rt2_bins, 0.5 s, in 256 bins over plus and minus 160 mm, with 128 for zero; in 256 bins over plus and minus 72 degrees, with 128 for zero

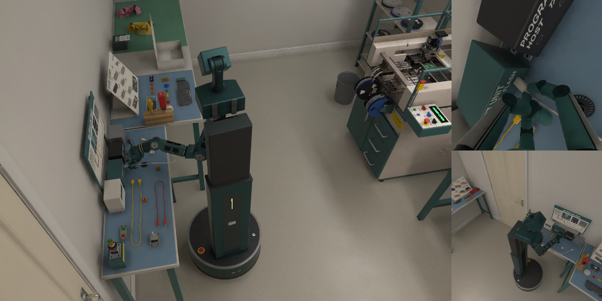R 261 504 904, 8 53 -84, -11 -84 -54, 16, tips 0 30 106, 8 5 148, -8 5 147. Base. Camera -1234 347 2606, 63 -19 -75, -30 -95 -1

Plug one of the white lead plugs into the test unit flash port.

0 129 133 128 128 128 128 219 128 128 128 128 128 128 128 128 128 128 128 128
